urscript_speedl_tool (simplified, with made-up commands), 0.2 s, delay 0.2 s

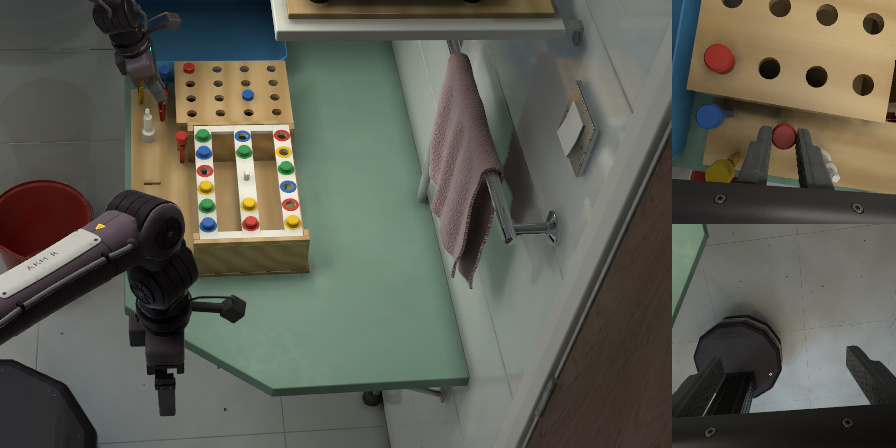R -107 1254 800, 0 100 0, 10 0 -99, 110. L -207 1484 1587, 34 94 7, 21 0 -98, 21. Base. Camera 2317, 7 76 65, 100 -9 0

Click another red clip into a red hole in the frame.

right: speedl(in_tool([0.000, 0.000, 0.000, 0.00, 0.00, 0.00]), a=5)
right: rq_move(0)
left: speedl(in_tool([0.058, 0.000, -0.156, 0.00, 0.00, 0.00]), a=5)
left: rq_move(254)
set_base([0.000, 0.000, 0.00])
